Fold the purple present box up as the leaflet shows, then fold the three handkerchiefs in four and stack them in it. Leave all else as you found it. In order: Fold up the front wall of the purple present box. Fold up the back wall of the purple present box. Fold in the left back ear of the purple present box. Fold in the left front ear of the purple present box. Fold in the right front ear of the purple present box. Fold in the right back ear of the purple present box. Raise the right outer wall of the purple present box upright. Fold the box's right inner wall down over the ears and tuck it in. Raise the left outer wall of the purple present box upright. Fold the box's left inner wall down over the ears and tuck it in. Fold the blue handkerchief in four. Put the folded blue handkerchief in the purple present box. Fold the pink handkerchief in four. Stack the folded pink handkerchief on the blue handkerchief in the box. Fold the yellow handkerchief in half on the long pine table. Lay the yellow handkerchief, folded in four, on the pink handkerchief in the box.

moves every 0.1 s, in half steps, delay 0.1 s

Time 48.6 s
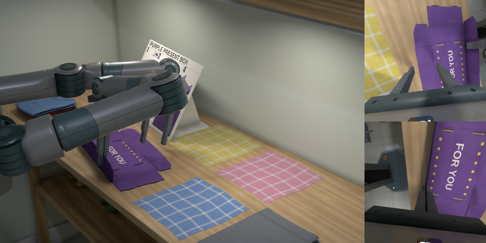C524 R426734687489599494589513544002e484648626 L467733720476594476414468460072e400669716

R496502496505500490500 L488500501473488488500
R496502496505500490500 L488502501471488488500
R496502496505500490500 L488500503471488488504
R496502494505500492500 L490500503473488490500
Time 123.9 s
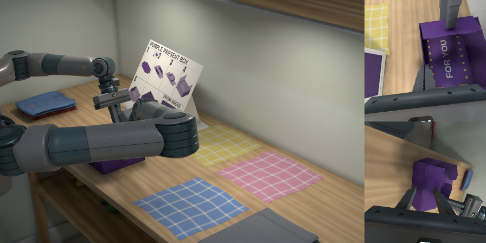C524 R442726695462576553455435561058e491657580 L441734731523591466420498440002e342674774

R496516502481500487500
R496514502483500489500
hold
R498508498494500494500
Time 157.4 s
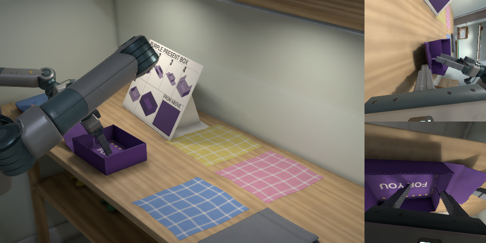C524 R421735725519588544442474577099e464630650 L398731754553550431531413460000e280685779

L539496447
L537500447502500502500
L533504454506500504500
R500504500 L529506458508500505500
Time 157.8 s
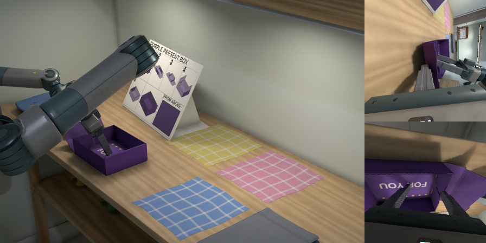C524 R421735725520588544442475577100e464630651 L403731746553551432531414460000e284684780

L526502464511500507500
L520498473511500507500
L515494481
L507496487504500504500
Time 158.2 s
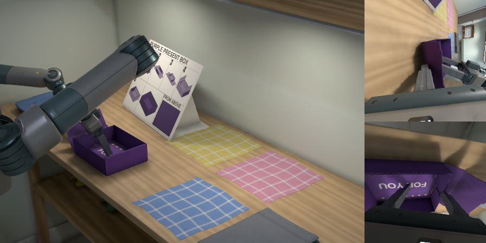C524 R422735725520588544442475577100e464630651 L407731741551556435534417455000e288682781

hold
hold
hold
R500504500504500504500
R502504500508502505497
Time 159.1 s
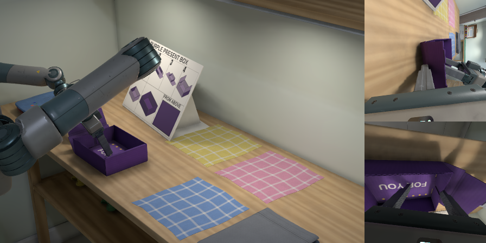C524 R422735724518586547443470577097e467631648 L408730740550558435535418454000e290681781

R504498496523500518500
R504498496521500517500e549548449
R506504494517500515500 L504500496
R507508491511500509492 L505500492500502502500
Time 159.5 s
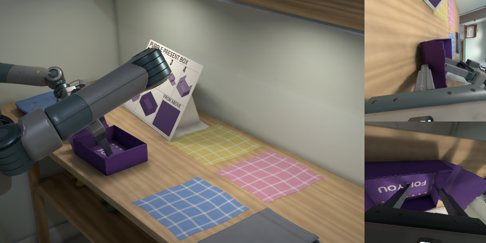C524 R423733724511582556446458573096e474637641 L408730741550558435535418454000e289681781

R509516487 L507498489502502502500
R509518487502498502492 L509498487
R513522483500500500500 L509496485504500502500
R513524481498500498492 L511494485504500502500
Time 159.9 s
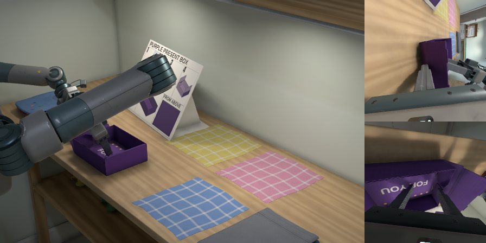C524 R424734722509580559447454571078e477640637 L408730740549558435535419454000e291680782

R516528477496500498500 L513492483504500504500
R516528477494500498492e504506496 L513490481506502506500
R520530473494500498500 L513492481506502506500
R518530475494500498492 L513492481
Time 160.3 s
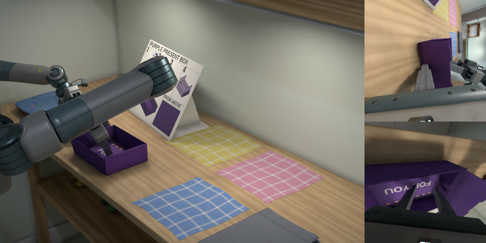C524 R425735720510581558446455571058e478640635 L410729738548561437537420452000e293679782

R518532477494502498500 L511494483504500504500
R517528479496502498492 L511494485
L509496487502500502500
R511524487496500500492 L509496487502500502500
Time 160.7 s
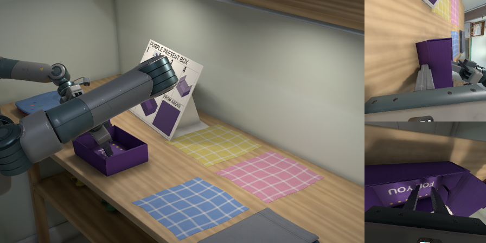C524 R427736718511581557446457572036e478640634 L411729735547563438538423449000e296677782

hold
R506520494496500500492
hold
R500514498498500500493
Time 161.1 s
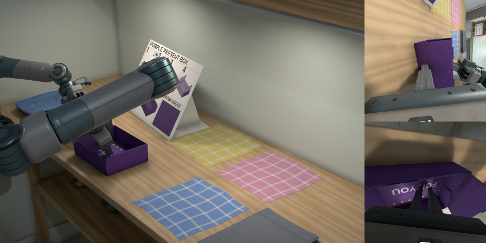C524 R428737716511582556446457573017e479640633 L413728734546565439539424449000e297676782

hold
R498512502
R498512502500500500500 L502494498
L504484496
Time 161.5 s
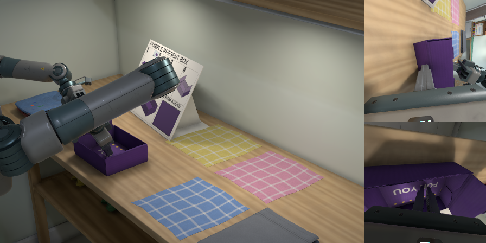C524 R429738716511582556446458573009e479640633 L413728734546564439539424449000e297676782

L504472494
L504462496
L502456496
L500454498
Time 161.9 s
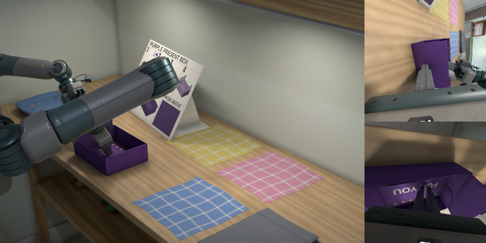C524 R428738716512582556446458573009e479640633 L413724733546565439539424449000e298674782

L500452498e502474502
L502448496
L506452494500500500513
L507468491
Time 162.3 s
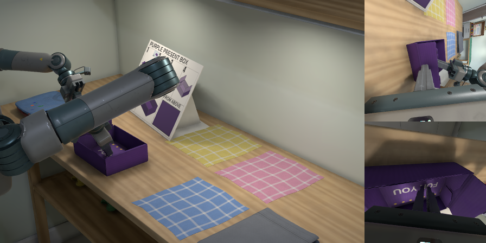C524 R428738716512582556446458573009e479640633 L413717733546565439539424449003e297670782

L507490489500500500514
L507506489
L507516487500500500514
L509522487502500502500
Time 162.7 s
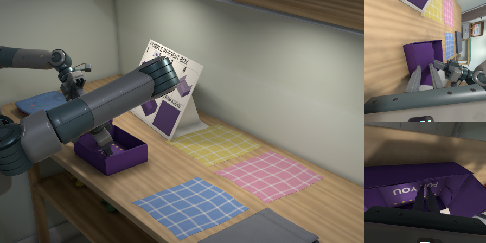C524 R428738716512582556446458573009e479640634 L414715732546565439539424449040e299668782

L511522485504500504519
L511524483506500506500
L513522481511500507508
L511524483513500509500
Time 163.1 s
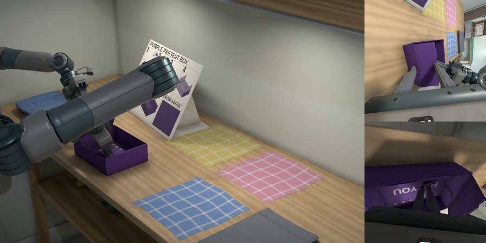C524 R428738716512582556446458573009e479640634 L416718730545567441540425447069e301669782

L511522483515502511500
L509524485517502513500
L507524487521500517503
L505524492523500518500
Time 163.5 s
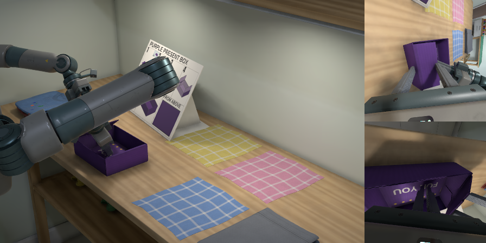C524 R428738716512582556446458573009e479640634 L418722727541574446544432441072e307666782

L503524492525500520500
L504524494527500520500
L502520496525500518500e561450484
hold
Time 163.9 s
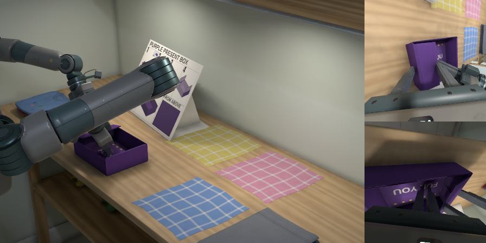C524 R428738716512582556446458573009e479640634 L418725726534583455550444434072e315659781

hold
hold
L500500500
hold
R498510502
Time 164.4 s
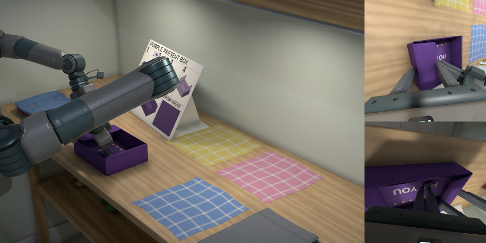C524 R428738716512582556446458573009e478640633 L419727726529587462553452430072e319654780

R498498498
R496484494
R495470490
R495458484
R495446480e496454474 L498500498504500504500
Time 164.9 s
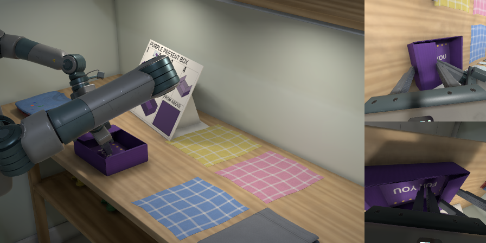C524 R428736715511582555446458573009e479639633 L419727726529587461553451430072e319654780

R494442476500500500505e492450472 L496504500508500505495
R492440472e492446468 L496508500517500513500
R494438468e491446462 L496510500523500516495
R494438466e493448458 L498512500527500520500
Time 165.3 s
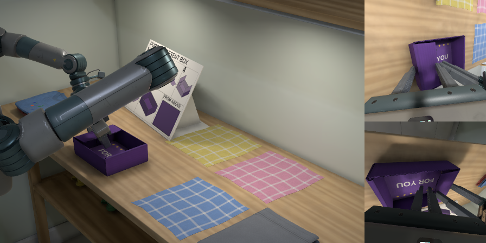C524 R427727712511582556446458573014e478631628 L418727727526590466555457428062e321652779

R495442462500502500500e493452456 L498514500530500522496
R497450460498510504500e491456460 L498516500532500524500
R503458456494518506500 L496518502532500524495
R507464453491528511500 L496518502530500522500
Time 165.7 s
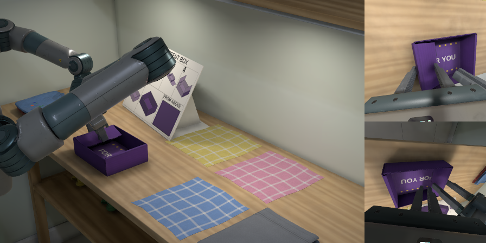C524 R427719707512582555447458574014e476623621 L418729727517596478558472423058e331645775

R511466449489532513504 L494520504525500518495
R516470445489538515500 L494522504521500515500
R520472439489540515504 L492524507517500513493
R524474434487542515500e497474450 L493522509515500511500
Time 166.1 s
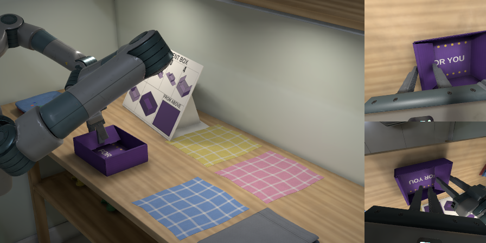C524 R429713698515586548465459584022e475617615 L418732728505600494560492421043e341640770

R527476430487542515503e496474444 L493520509513500509493
R529476430487544517500 L494516506
R531478428485546517503 L494510502504500504500
R533480430485546517500
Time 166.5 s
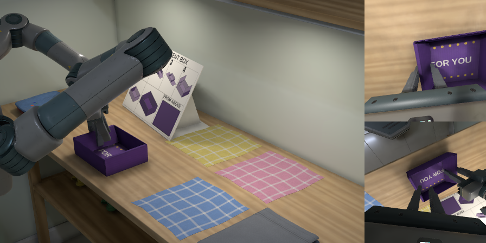C524 R433709689517590540486462592024e474613606 L417735729501600500561499420035e346639767

R533480432485546517500
R532480434485544517500e502496440
R530478436487544517504e500496440
R530478438487544515500e500496444
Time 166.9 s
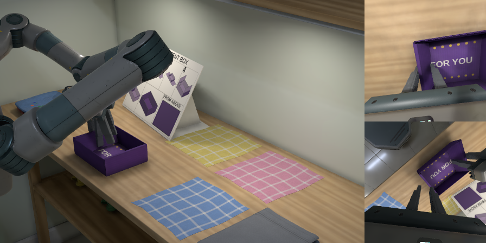C524 R438706678517594528513469594027e475612596 L417736729500600500561500420035e347639767

R528480440487542515500e500502448
R528482442487540515500e501506452
R528484446487540515504
R527484448487538513500
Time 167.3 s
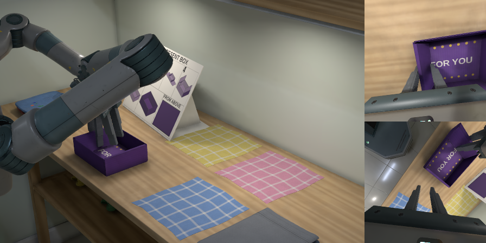C524 R444703667513598517540479589036e475611586 L417736729500600500561500420035e347639767

R525484452489536513500
R523486454489532511500
R521488458491530511500
R520488463491528511500
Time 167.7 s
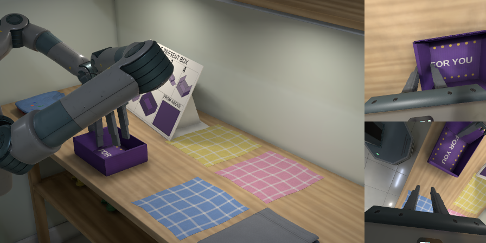C524 R448701660508599509558488581035e475613579 L417736729500600500561500420035e347639767

R518490465493526509503
R518490467493526509500e498506474
R516492469493524509503
R516492473493522509500
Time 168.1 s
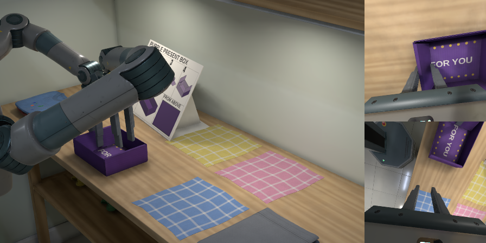C524 R452700654504600504570495572040e476615573 L417736729500600500560500420035e347639767

R514492475492520507500
R514492477494518506500
R513492479494516504500e509518485
R507494483496512504500
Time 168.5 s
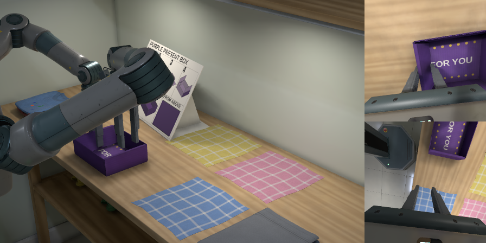C524 R454699650500600500577500564040e475616570 L417736729500600500561500420035e346639767

hold
L498500500
hold
R498498500
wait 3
R496498502
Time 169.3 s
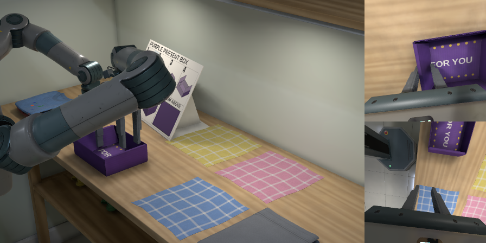C524 R455698648498600499580503560040e476618568 L417736729500600500561500420035e347639767

hold
hold
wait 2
L498504502
L498508502500500500496
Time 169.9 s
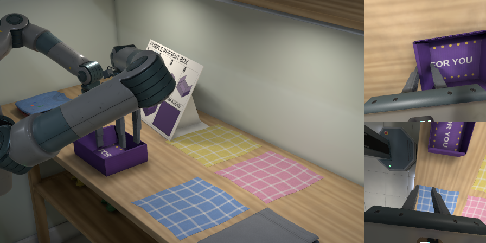C524 R455698649498600499580503560040e476618568 L417736729500600500561500420035e347639767

L496512504
L494512506500500500492
L494510506
L493508509500500500492
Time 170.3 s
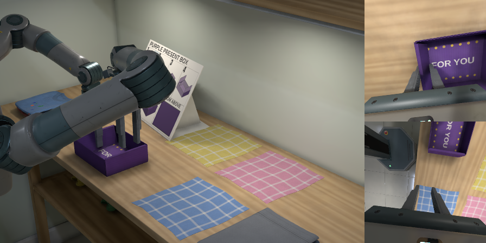C524 R455698649498600499580502560040e476618568 L417737729500600500560500420028e347640767

L491508511
L489508513502500502490
L489508513504500502490
R498498502 L489508513504500502490
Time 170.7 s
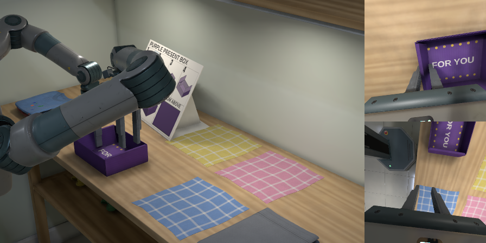C524 R455698649498600499580502560040e476618568 L416737730501600498560498420024e345641768

L491508511504500504490
L491508509504500504490
L492508507504500504490
L492508505504500504491
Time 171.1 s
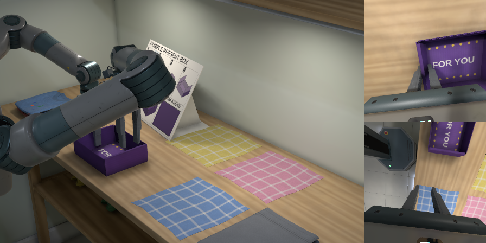C524 R455698649498600499580502560040e476618568 L416737731501600498560498420019e344641769

L492508505504500504491
L494508504504500504491
L494508502504500504492
L496508502504500502493
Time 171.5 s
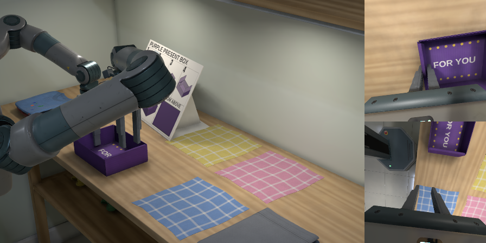C524 R455698649498600499580502560040e476618568 L415737731501600499560498420010e343641769

L496508502502500502495
L496508500502500502495
hold
L496508500502500500507
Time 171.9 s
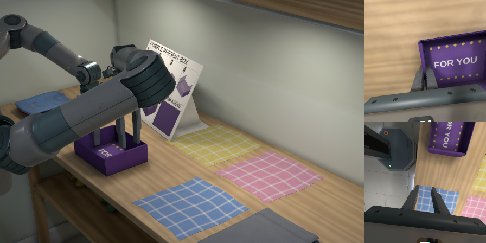C524 R455698649498600499580502560040e476618568 L415737731500600500560500420009e344640769

hold
L496510500
L496510500500500500500
hold
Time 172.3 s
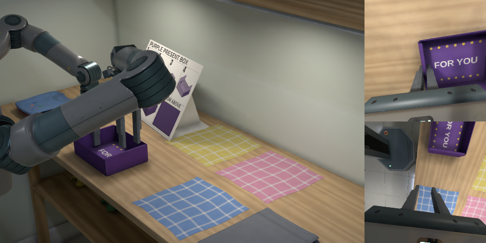C524 R455698649498600499580502560040e476618568 L415737731500600500560500420009e344640768

L496512500
hold
L496514500
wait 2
L496514500500500500507
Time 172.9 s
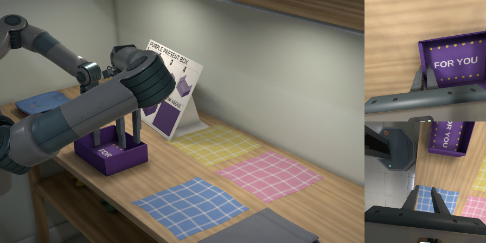C524 R455698649498600499580502560040e476618568 L415737731500600500560500420010e345641769

hold
hold
hold
hold
hold
